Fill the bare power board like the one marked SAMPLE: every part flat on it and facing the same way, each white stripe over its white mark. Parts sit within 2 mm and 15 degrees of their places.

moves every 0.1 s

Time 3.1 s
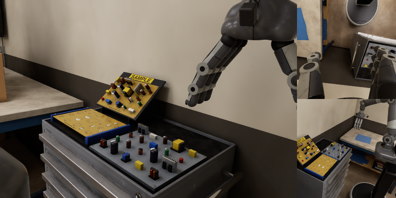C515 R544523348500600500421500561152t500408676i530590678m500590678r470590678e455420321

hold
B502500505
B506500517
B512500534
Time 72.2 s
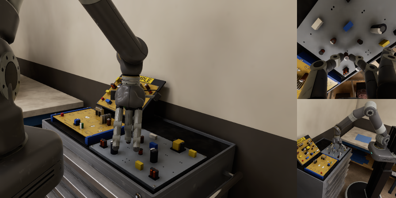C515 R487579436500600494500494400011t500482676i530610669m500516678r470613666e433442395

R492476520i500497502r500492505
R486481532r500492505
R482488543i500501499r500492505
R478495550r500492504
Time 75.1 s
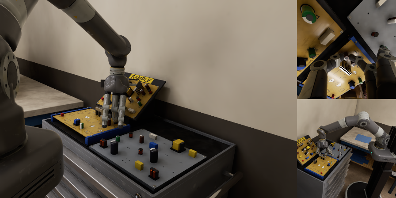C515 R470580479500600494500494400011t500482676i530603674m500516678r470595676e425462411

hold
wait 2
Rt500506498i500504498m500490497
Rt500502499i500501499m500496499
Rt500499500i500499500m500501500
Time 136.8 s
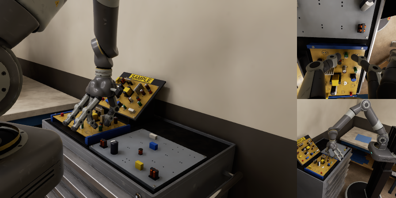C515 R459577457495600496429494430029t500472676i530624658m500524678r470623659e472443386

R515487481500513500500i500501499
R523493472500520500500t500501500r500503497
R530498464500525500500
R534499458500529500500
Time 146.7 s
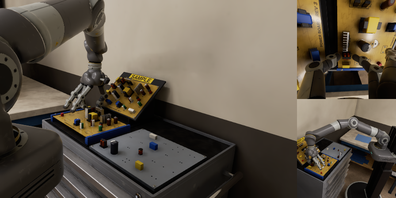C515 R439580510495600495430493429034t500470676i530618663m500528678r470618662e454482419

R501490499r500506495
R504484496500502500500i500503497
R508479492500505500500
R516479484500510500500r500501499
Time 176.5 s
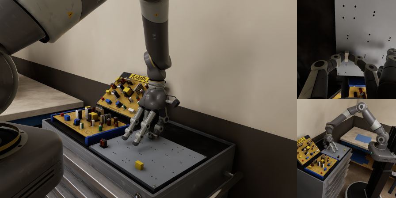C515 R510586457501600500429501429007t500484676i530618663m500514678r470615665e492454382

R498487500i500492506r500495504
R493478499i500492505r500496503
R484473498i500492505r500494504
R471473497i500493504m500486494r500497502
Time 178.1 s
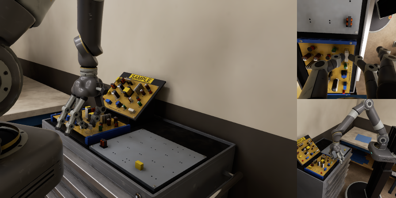C515 R449578453499600498429498430007t500484676i530597676m500514678r470601674e466440385

hold
hold
R500500500
R500502500
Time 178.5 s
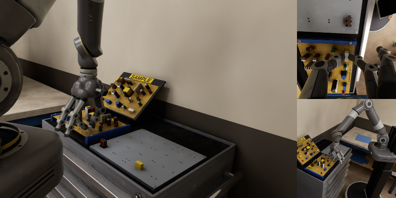C515 R449578453499600498429498429007t500484676i530597676m500514678r470601674e466440385

R501503500499500501500
R501503500
R500504500
R500505500
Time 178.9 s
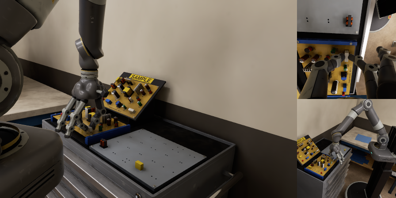C515 R449580453498600497429497429007t500484676i530597676m500514678r470601674e467441386

R500505500
R500505500
R500504500
R500500500
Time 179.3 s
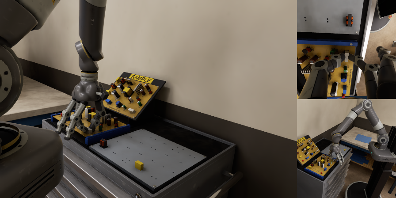C515 R449581453498600498429497429006t500484676i530597676m500514678r470601674e467442387

hold
R500500500
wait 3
Rt500507497i500499500m500489495
Rt500503499m500496498
Rt500499500i500501500m500501500
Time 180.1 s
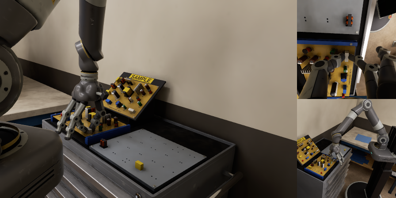C515 R449581453498600497429497429008t500484676i530596676m500515678r470601674e467442387

Rt500498500i500501500m500502500
Rt500496500m500502500
Rt500496500m500503500
Rt500496500
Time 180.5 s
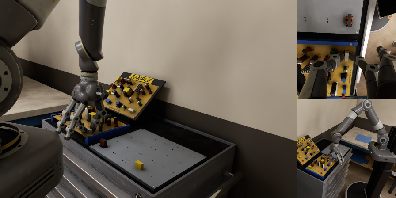C515 R449581453498600497429497429014t500481676i530597676m500518678r470601674e467442387

hold
Rt500497500
R500495500
R501490499
R505486495t500501500i500512493r500511493
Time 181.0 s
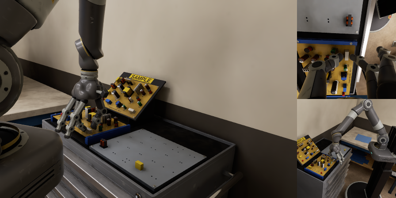C515 R449579453498600498429497429018t500478676i530597676m500519678r470601674e467441386

R510486490t500501500i500516490r500517489
R519490483499500501500i500516490r500518488
R528496475i500516489r500511491
R535499468499500502500i500513490r500507494
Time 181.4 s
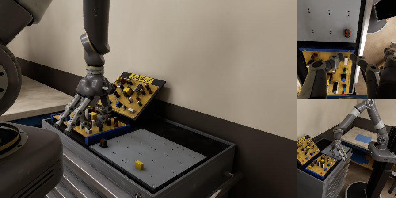C515 R457575445497600497429496429017t500479676i530615665m500519678r470618662e470436378

R539500463498500502500
R542500460i500504497r500503497
R542500461498500501500i500505496r500505496
R541500461498500501500i500504496
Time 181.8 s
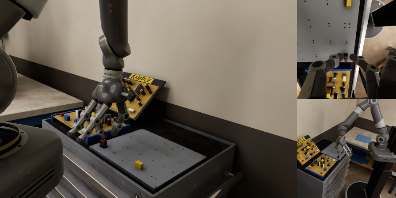C515 R474575427495600495430493429017t500479676i530623659m500519678r470618663e475432365

R542501461498500501500r500503497
R541501462498500501500i500501499r500505496
R539500464498500501500r500505496
R532504470498500501500i500505496r500503497
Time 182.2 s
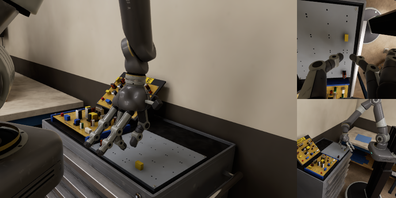C515 R491575410493600493430490429017t500479676i530622659m500519678r470621660e479430354

R524509477i500503497r500503497
R515512486499500500500e516507495
R507511494e515508497
R503506498
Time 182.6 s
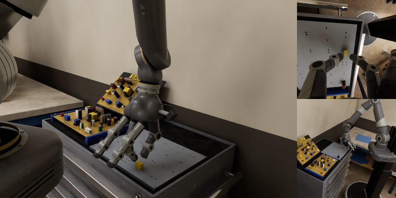C515 R498579403492599492430489429017t500479676i530625657m500519678r470624657e485432351

hold
hold
hold
R500503500t500499500
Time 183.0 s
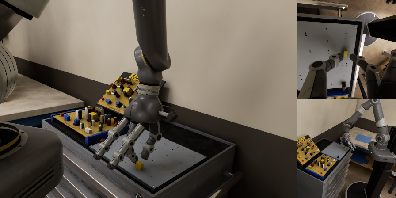C515 R498580403492599492430489429017t500479676i530625657m500519678r470624657e486433351

R500506500
R500509500
R500511500
R500510500
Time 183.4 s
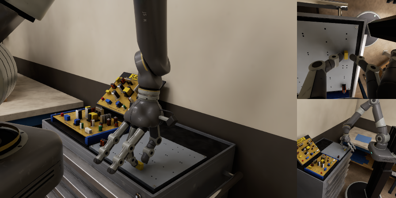C515 R498584402492599492430489430018t500478676i530625657m500519678r470624657e488435353

R500506500
R500503500500501500500
hold
hold
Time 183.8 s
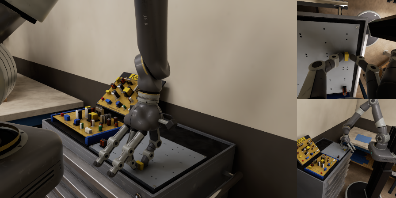C515 R498585403492599492429489430018t500478676i530625657m500519678r470624657e489436353

Rt500504500m500495499
Rm500494499
Rm500494500
Rt500504500m500495500
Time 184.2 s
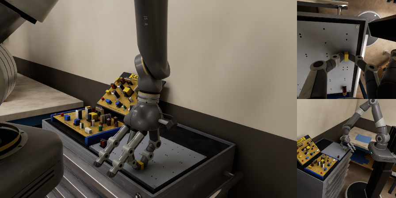C515 R498585403492599492429489430010t500481676i530625657m500514678r470624657e489436353

Rt500499500m500499500
Rt500504499i500497503m500493497r500498502
Rt500509496i500493506m500486493r500493506
Rt500512495i500493506m500482491
R500499500i500492506m500484492r500492506
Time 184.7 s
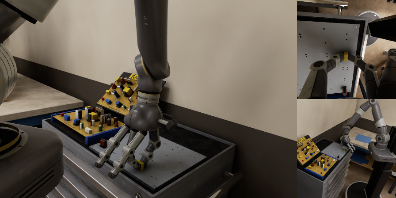C515 R498585403492599492429489430007t500482675i530620661m500512677r470619662e489436353

R499494500t500512496i500492506m500483493r500492506
R499488501i500492506r500492506
R495479506i500492505r500492505
R490472512i500492505r500492505
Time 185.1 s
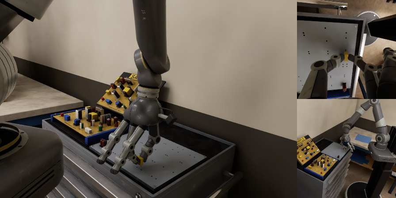C515 R497580404492599492429489430006t500483675i530611668m500513677r470610668e486433351

R481469522i500492505r500492505
R473469531i500492505r500492505
R466473539i500492504r500493504
R462479543
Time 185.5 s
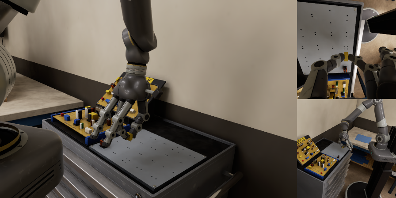C515 R487567417492599492429489430006t500483675i530601674m500513677r470601674e477429353

R461489544
R461497544i500496502r500498501
R461500544501500500500
R461500544
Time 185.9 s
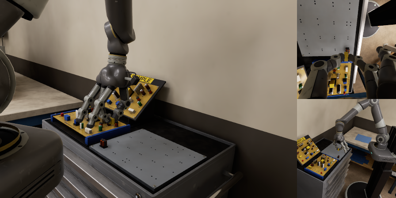C515 R470564437492599492429489430006t500483675i530596676m500513677r470598675e476433366

R461500544
R461500544
R461500544
R461500543
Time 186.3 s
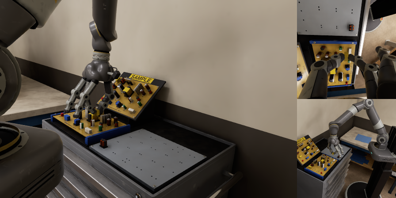C515 R454564457492599492429489430006t500483675i530595677m500513677r470598676e473441382

R461500543502500499500
R461500544
R461500544
R461502544
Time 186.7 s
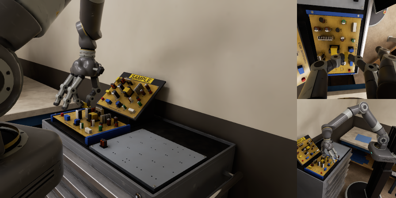C515 R437564477493599493429490430006t500483675i530595677m500513677r470598676e465451397

R463509543
R464517540
R470523534
R478526526
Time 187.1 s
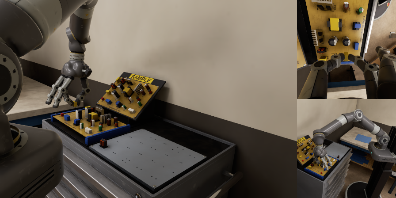C515 R422570495493599492429490430006t500483675i530595677m500513677r470598676e454467412

R487522515
R495516507
R500508503
hold
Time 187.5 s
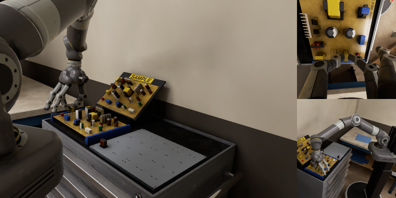C515 R418578500493600493429490430006t500483675i530594677m500513677r470598676e450474417

hold
R500499499501500500500
hold
hold
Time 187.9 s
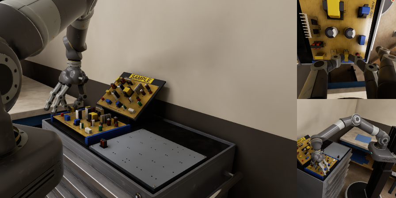C515 R418578500493600494429491430006t500483675i530594677m500513677r470598676e451473416

hold
R500502500
R500503500501499499500
R500504500
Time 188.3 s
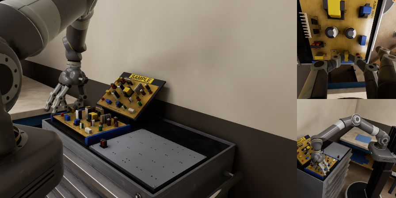C515 R418579500494600495430492429006t500483675i530594677m500513677r470598676e451473416

R500504499
R500505499
R500504500
R500504500
